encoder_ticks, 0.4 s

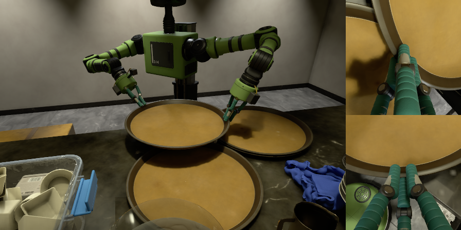R joints 75 25 -77 106 -96 50 -37, 444 126 952, 7 76 -64, 89 24 39, 10. L joints 39 108 -47 97 125 -73 20, 359 489 951, 20 -33 -92, 47 -79 39, 13. Torso joints 671. Camera 1061 746 1333, -72 -53 -45, -58 82 -3
2897,2329,1168,3258,953,2614,1622,10,2487,3273,1512,3150,3465,1223,2273,13,671

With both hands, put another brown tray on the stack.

2904,2169,1133,3250,856,2614,1737,0,2565,3408,1307,3072,3568,1208,2052,0,671
